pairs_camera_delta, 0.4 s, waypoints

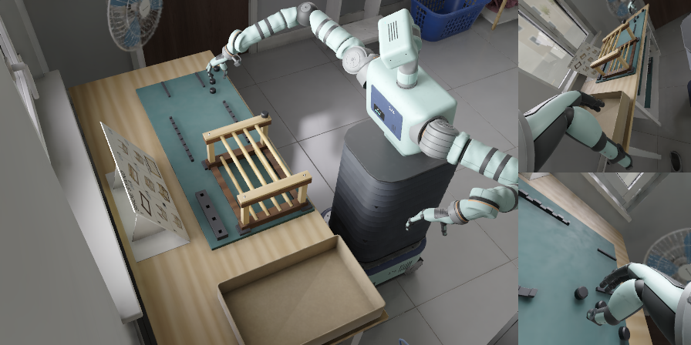R -176 -413 2166, -1 64 77, -100 -7 4, 40, tips 12 13 105, 18 65 105, 4 65 105. L 481 163 1452, -2 64 77, 97 21 -15, 81, tips 13 10 103, 18 -89 104, 3 -90 105. Base. Camera 1489, 1 -64 -76

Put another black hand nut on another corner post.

R: position x=-29 y=-15 z=+59 rotation rx=+0.1 ry=-0.1 rz=+0.3 grip=-1 thumb thumb_x=+0 thumb_y=+0 thumb_z=+0 index index_x=+0 index_y=+0 index_z=+0 | L: position x=+0 y=+0 z=+0 rotation rx=+0.1 ry=+0.0 rz=+0.0 | base forward=+0 left=+0 turn_left=+0.0
